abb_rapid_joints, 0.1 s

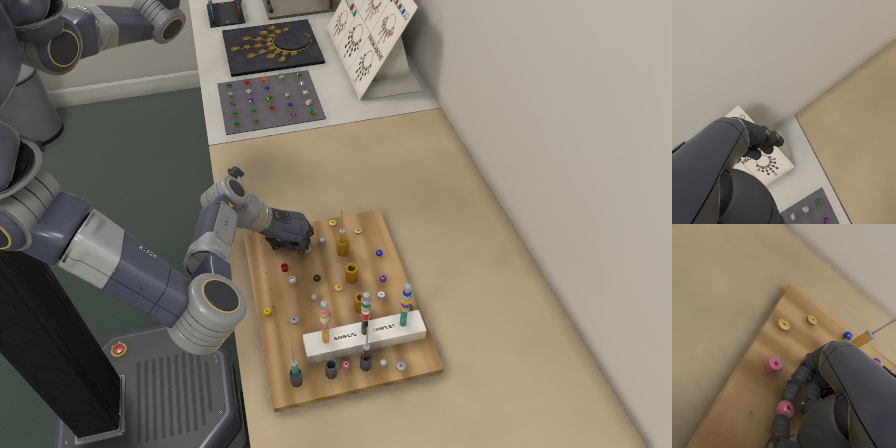R joints 24 55 -108 92 13 -70 90, 468 -15 18, 3 4 -100, 100 0 3, 5, tips 18 32 107, 18 59 109, 6 43 74, -10 40 66, -21 39 60. L joints 47 76 -28 93 51 -115 13, 505 339 416, 0 0 -100, -100 0 0, 96, tips 15 12 123, 21 -106 124, 4 -106 125, -13 -107 122, -28 -104 102. Torso joints 627. Base. Camera 390 -814 974, 15 65 -74, 97 -23 -1
T_ROB_R: MoveAbsJ [24.4,54.8,-108.0,92.0,12.8,-70.1,90.4], vmax, fine, tool0;
T_ROB_R: g_MoveTo 4.6;
T_ROB_R: Set_thumb [17.5,31.9,106.6];
T_ROB_R: Set_index [18.1,59.4,108.6];
T_ROB_R: Set_middle [6.4,43.5,73.8];
T_ROB_R: Set_ring [-9.9,40.2,65.8];
T_ROB_R: Set_little [-21.1,38.8,59.8];
T_ROB_L: MoveAbsJ [47.2,76.4,-27.6,93.1,51.5,-115.4,12.8], vmax, fine, tool0;
T_ROB_L: g_MoveTo 96.0;
T_ROB_L: Set_thumb [15.1,12.0,123.1];
T_ROB_L: Set_index [21.1,-105.7,124.2];
T_ROB_L: Set_middle [4.0,-106.2,125.3];
T_ROB_L: Set_ring [-12.5,-106.9,121.5];
T_ROB_L: Set_little [-28.1,-104.4,102.2];
Set_torso [627.0];
Set_base [0.0,0.0,0.0];

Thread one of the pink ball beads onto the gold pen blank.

T_ROB_R: MoveAbsJ [24.8,56.4,-106.1,94.9,14.8,-72.7,88.8], vmax, fine, tool0;
T_ROB_R: g_MoveTo 3.9;
T_ROB_R: Set_thumb [17.5,32.8,105.0];
T_ROB_R: Set_index [18.2,58.1,106.4];
T_ROB_R: Set_middle [6.3,43.5,72.4];
T_ROB_R: Set_ring [-9.9,40.2,63.8];
T_ROB_R: Set_little [-21.1,38.8,57.8];
T_ROB_L: MoveAbsJ [47.2,76.4,-27.6,93.2,51.5,-115.4,12.9], vmax, fine, tool0;
Set_base [0.1,0.1,0.0];
